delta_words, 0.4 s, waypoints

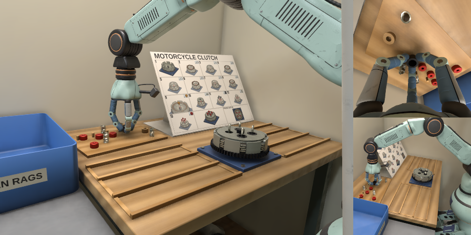R -148 225 753, 0 100 0, -66 0 -75, 17, tips 0 -16 147, 15 9 147, -14 8 146. Base. Camera 258, 1 24 97, 100 -4 0

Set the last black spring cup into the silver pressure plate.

R right 138 up 53 near 50 ccw 1 close 15t500504498i494497497m505496497 B500500500
